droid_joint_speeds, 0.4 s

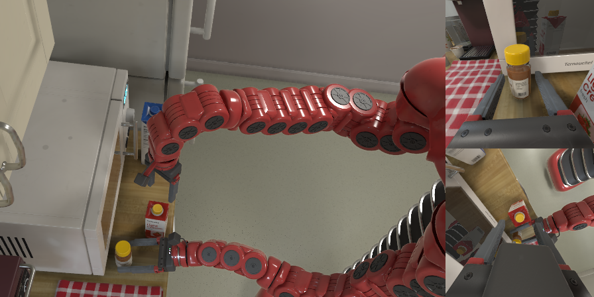R joints 21 33 -21 4 7 -37 148, 688 -56 215, 0 0 -100, -82 57 0, 59. L joints -30 6 9 18 -40 -11 -120, 766 60 43, 97 5 -25, 5 -100 1, 61. Torso joints 790. Camera 645 564 1280, -8 -58 -81, -99 -5 14

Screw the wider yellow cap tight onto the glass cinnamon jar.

[0.01, 0.00, 0.00, 0.00, 0.00, 0.00, 0.00, 0.26, -0.03, -0.07, 0.01, 0.10, 0.12, -0.07, -0.10, 0.23, 0.000]
